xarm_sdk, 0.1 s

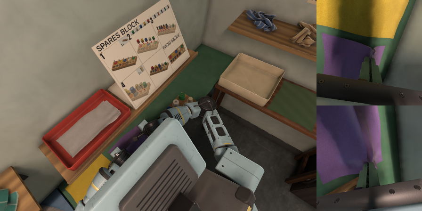R 564 -191 57, 50 -1 -87, 87 -2 50, 2. L 565 2 59, 50 -1 -87, 87 -1 50, 2. Base. Camera 195 27 969, 38 -38 -84, -76 -64 -6
right.set_servo_cartesian([563.8, -190.7, 56.5, 149.9, -0.1, 89.0])
right.set_gripper_position(19)
left.set_servo_cartesian([564.8, 2.0, 59.2, 150.1, 0.3, 89.0])
left.set_gripper_position(18)
base.move(0.0, 0.0, 0.0)

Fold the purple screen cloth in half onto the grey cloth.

right.set_servo_cartesian([562.6, -190.6, 71.7, 142.3, 0.0, 89.0])
right.set_gripper_position(0)
left.set_servo_cartesian([563.2, 2.5, 74.2, 142.6, 0.3, 89.0])
left.set_gripper_position(22)
base.move(0.1, -0.2, 0.0)
